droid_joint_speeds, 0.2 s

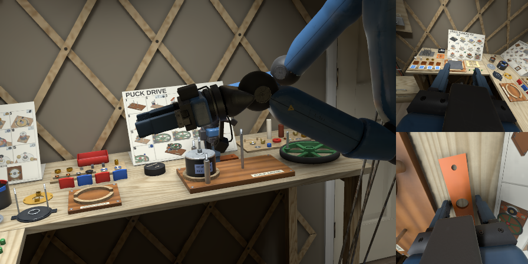R joints 15 36 40 0 -77 -53, 604 -355 14, 0 0 -100, 61 -79 -1, 62. L joints 25 -17 137 0 -42 0, 482 402 344, 89 41 -20, 42 -91 0, 56. Torso joints 796. Base. Camera 118 1093 531, 34 -91 -26, -94 -33 -7

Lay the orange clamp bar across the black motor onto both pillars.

[0.00, 0.01, -0.02, 0.00, 0.01, 0.00, 0.74, 0.00, 0.00, 0.00, 0.00, 0.00, 0.00, 0.40, 0.000, 0.000, 0.000, 0.00]
